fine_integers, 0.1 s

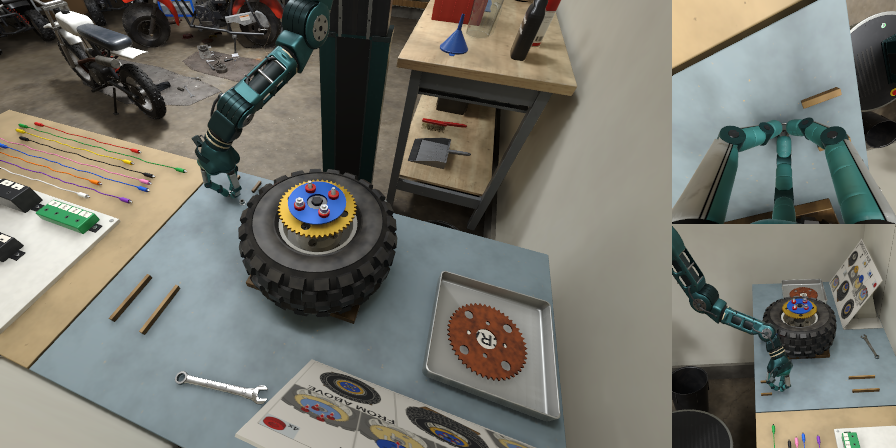R 466 -234 21, -1 0 -100, -50 86 0, 8, tips 0 -12 152, 11 6 152, -11 7 152. Base. Camera 998 177 615, -62 -13 -77, -22 98 1
46615,-23408,2064,8155,-30282,5,817,0,-1171,15179,1062,613,15205,-1142,659,15187,0,0,0

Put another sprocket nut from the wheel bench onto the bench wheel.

46538,-23352,4554,8117,-30300,-10,0,0,-356,14842,38,-43,14589,-95,90,14636,-15,0,0
